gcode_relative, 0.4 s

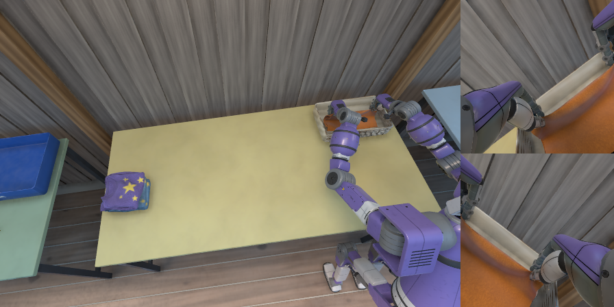R 754 -109 872, 28 3 -96, 96 8 28, 0, tips 17 39 125, 22 53 126, 7 51 126, -13 47 122. L 754 100 871, 28 -3 -96, -96 8 -28, 0, tips 18 -39 125, 22 -54 127, 6 -52 126, -13 -47 122. Base. Camera -15 692 1943, 49 -1 -87, -12 -99 -6

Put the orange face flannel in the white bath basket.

T1 G91 G1 X14.6 Y0.3 Z-18.7 A-0.2 B-0.5 C0.0 S0.0
T2 G91 G1 X14.5 Y-0.7 Z-17.7 A-0.1 B-0.5 C0.0 S0.0
